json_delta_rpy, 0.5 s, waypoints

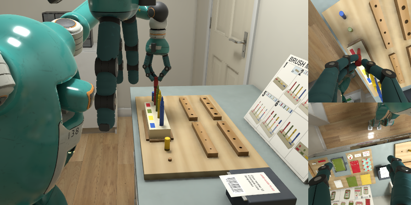R 321 -354 373, 0 0 -100, 0 100 0, 126, tips 0 -75 146, 12 74 147, -12 74 147. L 351 355 179, 0 0 -100, 93 -38 0, 8, tips 0 12 145, 12 -11 147, -12 -14 147. Base. Camera 378 -688 493, -3 93 -37, 100 4 1

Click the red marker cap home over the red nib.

{"right": {"position": {"x": 0.1, "y": -0.2, "z": -0.2}}, "left": {"position": {"x": 0.0, "y": 0.0, "z": 6.9}, "grip": 0.00, "thumb": {"thumb_x": 0.0, "thumb_y": -5.8, "thumb_z": -2.8}, "index": {"index_x": 0.0, "index_y": 5.0, "index_z": -2.0}, "middle": {"middle_x": 0.0, "middle_y": 6.1, "middle_z": -2.3}}, "base": {"forward": -0.2, "left": 0.1, "turn_left": 0.0}}
